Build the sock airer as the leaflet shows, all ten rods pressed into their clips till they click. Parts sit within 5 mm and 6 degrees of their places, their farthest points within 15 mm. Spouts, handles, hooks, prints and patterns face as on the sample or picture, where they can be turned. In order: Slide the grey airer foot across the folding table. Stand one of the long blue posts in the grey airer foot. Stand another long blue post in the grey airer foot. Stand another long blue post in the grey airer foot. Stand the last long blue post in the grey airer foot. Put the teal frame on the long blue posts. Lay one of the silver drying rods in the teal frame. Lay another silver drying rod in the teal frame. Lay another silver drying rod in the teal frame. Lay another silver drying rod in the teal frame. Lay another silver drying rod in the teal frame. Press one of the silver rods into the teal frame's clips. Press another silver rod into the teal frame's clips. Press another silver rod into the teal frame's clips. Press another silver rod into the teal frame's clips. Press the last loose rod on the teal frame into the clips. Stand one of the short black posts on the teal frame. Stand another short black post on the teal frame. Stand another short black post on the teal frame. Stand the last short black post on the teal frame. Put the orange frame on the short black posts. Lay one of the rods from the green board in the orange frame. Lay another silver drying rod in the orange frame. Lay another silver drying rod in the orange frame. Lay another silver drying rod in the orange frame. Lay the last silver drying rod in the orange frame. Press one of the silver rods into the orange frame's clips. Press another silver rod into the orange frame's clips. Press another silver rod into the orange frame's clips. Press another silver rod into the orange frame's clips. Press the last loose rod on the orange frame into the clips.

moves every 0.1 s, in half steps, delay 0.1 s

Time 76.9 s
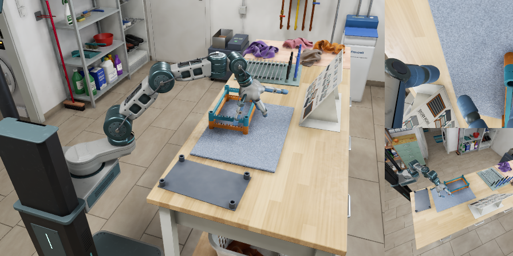C533 R569684559545588512475500597040t500470657i624500638m500529657r376500638e468634542

hold
hold
hold
hold
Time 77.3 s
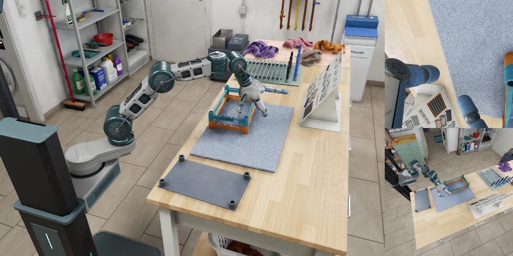C533 R569684559545588512475500597040t500470657i624500638m500529657r376500638e468634541

hold
hold
hold
B500500500
B503500500
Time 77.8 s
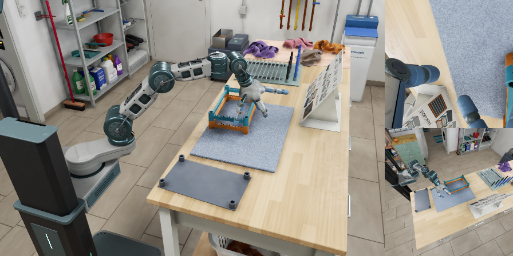C533 R569684559545588512476500597040t500470657i624500638m500529657r376500638e469634541

B508500500
B515500501
B521500503
B528500505
